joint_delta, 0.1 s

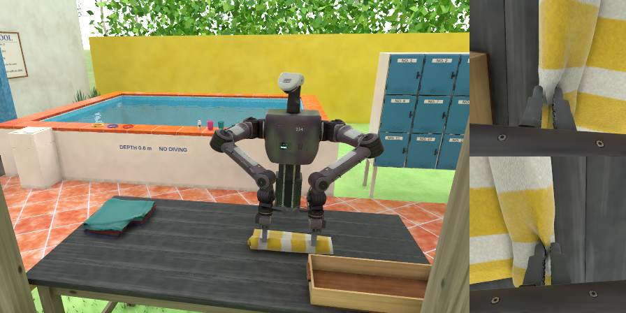R joints 94 25 -119 91 -59 -6 66, 521 -108 62, 16 0 -99, 99 0 16, 6. L joints 95 25 -120 93 -58 -6 68, 514 111 61, 17 0 -99, -99 0 -17, 11. Torso joints 765. Base. Camera 1750 -44 898, -93 -15 -34, -16 99 -1

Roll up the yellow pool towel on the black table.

R503527491579521407532499 L504528492577521408533497
